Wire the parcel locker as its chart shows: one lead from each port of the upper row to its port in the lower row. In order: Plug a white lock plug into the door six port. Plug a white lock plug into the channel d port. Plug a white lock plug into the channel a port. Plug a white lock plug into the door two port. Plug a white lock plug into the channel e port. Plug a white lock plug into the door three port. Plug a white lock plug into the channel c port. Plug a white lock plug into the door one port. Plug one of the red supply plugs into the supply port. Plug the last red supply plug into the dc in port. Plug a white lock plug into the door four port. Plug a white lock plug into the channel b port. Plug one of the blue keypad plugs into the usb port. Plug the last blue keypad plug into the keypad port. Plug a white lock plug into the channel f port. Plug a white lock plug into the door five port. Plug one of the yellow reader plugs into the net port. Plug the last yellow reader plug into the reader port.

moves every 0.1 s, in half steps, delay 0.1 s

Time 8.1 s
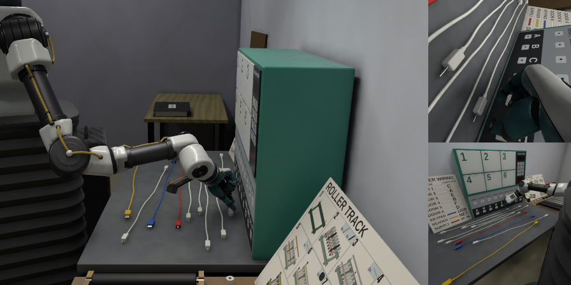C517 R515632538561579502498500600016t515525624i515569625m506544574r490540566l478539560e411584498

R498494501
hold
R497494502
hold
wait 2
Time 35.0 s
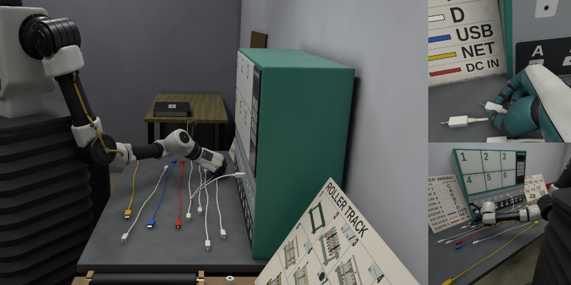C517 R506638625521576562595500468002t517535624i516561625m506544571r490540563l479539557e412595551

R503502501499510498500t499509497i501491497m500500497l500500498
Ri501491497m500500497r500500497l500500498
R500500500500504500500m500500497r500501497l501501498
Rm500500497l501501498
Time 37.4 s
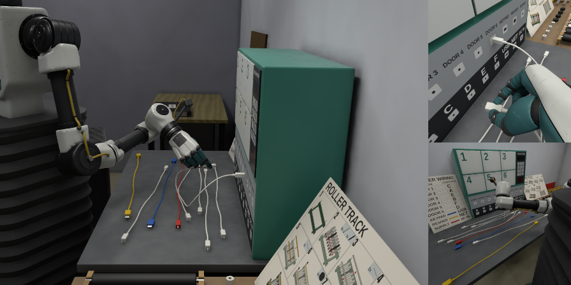C517 R500612566564576514521500402000t516537623i516559625m507545563r490543556l478542551e413595529

R554540483499528498500
R545566491499518498500
R529576497
R513562501
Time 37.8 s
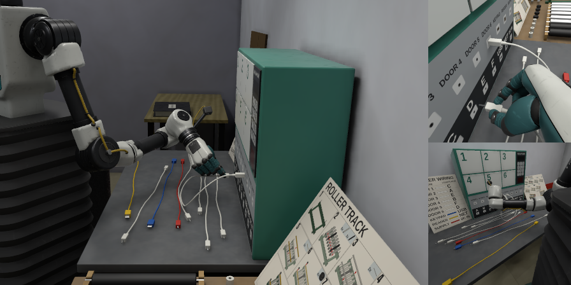C517 R511622562566575502503500400000t516537623i516559625m507545563r490543556l478542551e419593535

R501532502
hold
hold
hold
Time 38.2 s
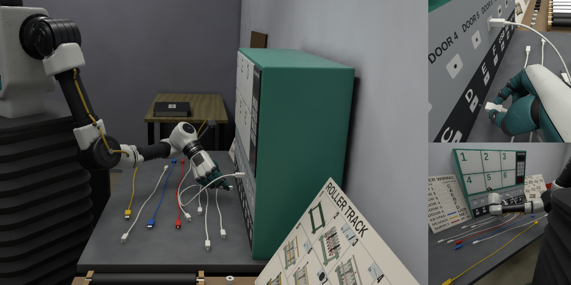C517 R512628562566575502503500400000t516537623i516559625m507545563r490543556l478542551e419594536

R501498502501500497500t501514495i502485494
R504500502t501512496i502486495
R507500503501500497500t500511496i501488495
R508498502501500497500i502488496
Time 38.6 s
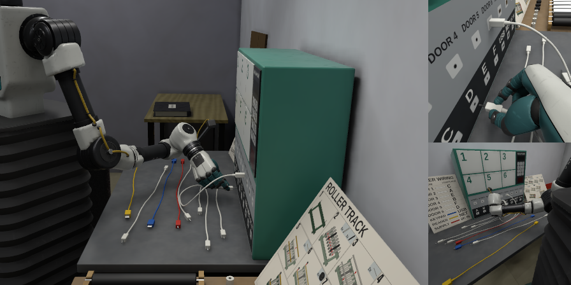C517 R512628562567574502503500400001t516537624i516559625m507545563r490543556l478542551e419594536

R508496502t500510497i502489497
R508496502
R509496503500502500500
R508496502i501490496
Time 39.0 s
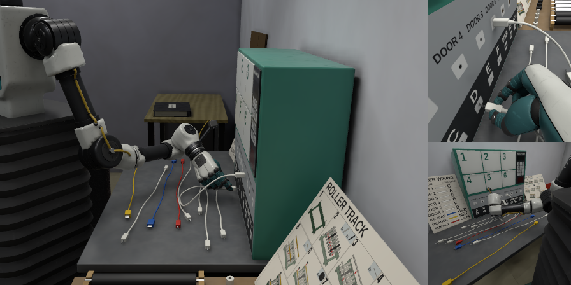C517 R514628562568574502503500400001t515536624i516559625m507545563r490543556l478542551e421593537

R504496502502502499500
Rt502509497
hold
hold
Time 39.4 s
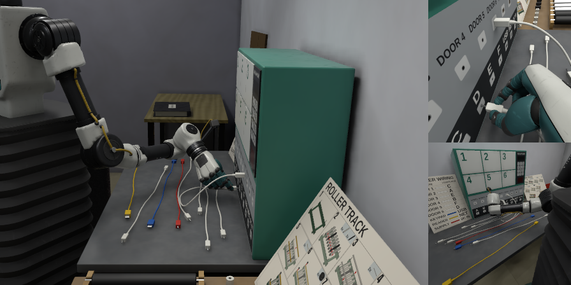C517 R515628563568573502501501400001t515536624i516560625m507545563r490543556l478542551e421593537

R504498502503502501500t503517493i503482493m500500501r500500501
R508498504506506501500t504528487i505472487
R511496505507508500500t504531485i506469484
R512496504507508500500t505530486m500500499r500500499
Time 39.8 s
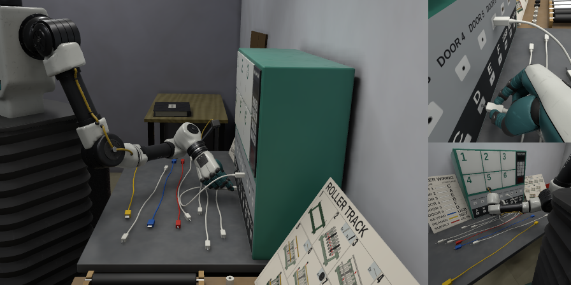C517 R516628563567574502498504400000t514538623i516559625m507545564r490543557l478542551e422593538

R512496504507508500500
R511496505507506500500r500501499
R513498505507506500500
R515498504506506498500
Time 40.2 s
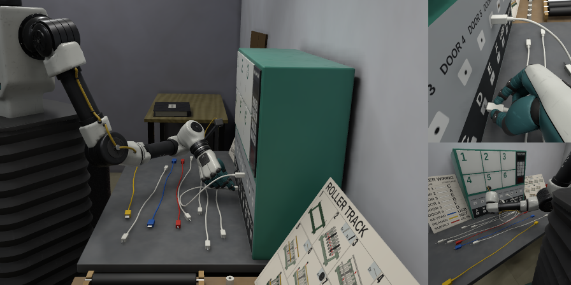C517 R517628563567574502493508401000t514538623i516560625m507545563r490543556l478542551e424592539

R518498505
R519498506502500499500
R521498505t509528486
R521500505
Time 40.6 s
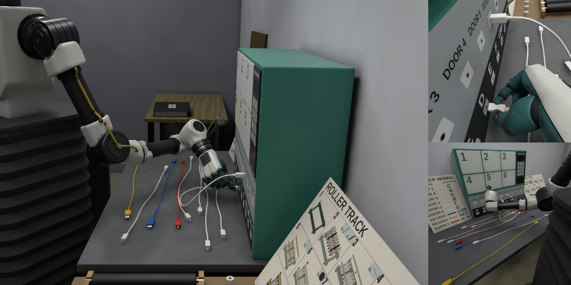C517 R518628563567574501490511401000t511539623i516560625m507545563r490543556l478542551e426591540

Rt508528486
hold
hold
R507500503494492499500t508524489i505473487
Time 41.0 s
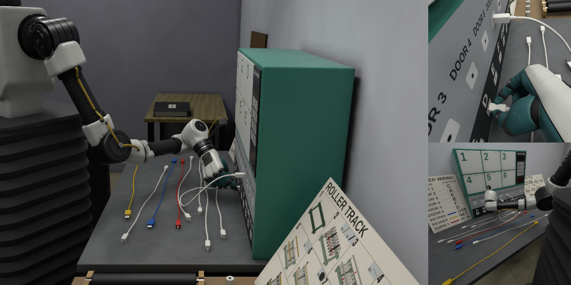C517 R519628563567574501490511401000t510539622i516560625m507545563r490543556l478542551e426591541

R504500502489486498500t507521491i504476489
R500502500484482499500t507519493i504479491
R497502499487482499500t506517493i504480492
R494500499492488498500t504516494i502482493
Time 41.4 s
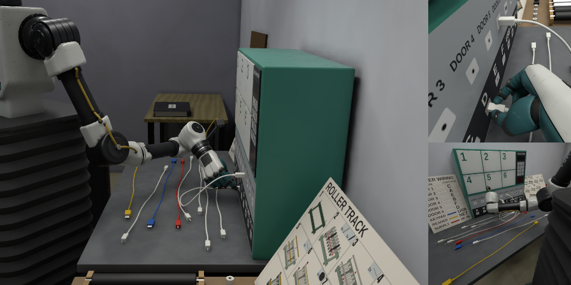C517 R518628563567574502501502400000t514538623i520559625m507545563r490543556l478542551e424592538

R493498500t502516494i499483493
Rt501515495i500484494
hold
Ri502485495
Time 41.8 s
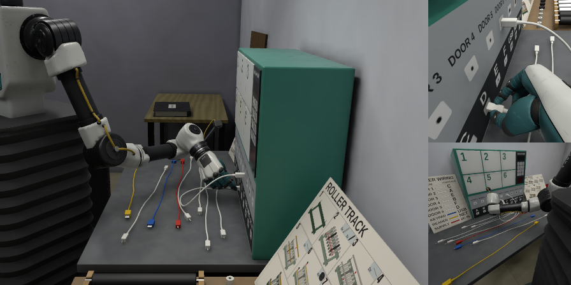C517 R518628563568573502503501400000t514537624i517559625m507545563r490543556l478542551e423593538

Rt501516494
R497496499
hold
hold
hold
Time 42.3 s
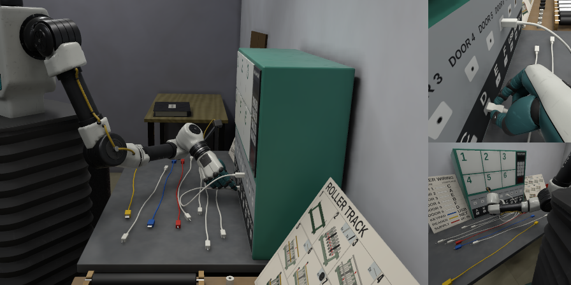C517 R518628563568573502503501400001t513537623i516560625m507545563r490543556l478542551e423592538

Rt501513495i502487495
Rt500505498i501494498
R496498501t500499500i500501500
Rt500497500i500503500
Rt500496500i499505500
hold
Rt500496500i499502500m500500502r500499502l500499501
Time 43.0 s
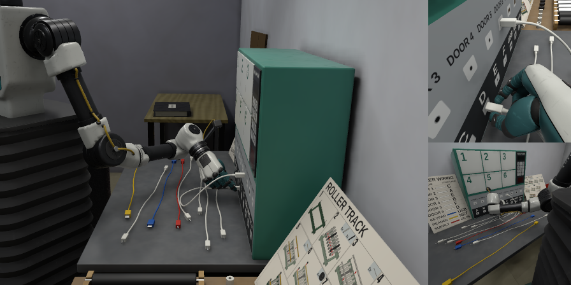C517 R517628563568574502503500400007t513533624i515564625m507545563r490543556l478542551e422593538

Rt501497500m500499505r500498503
R498494501t501497501m500497506r500498507l501498505
R476476500t501498501m500499506r500500505l500499504
R448452499r500499503l500499503
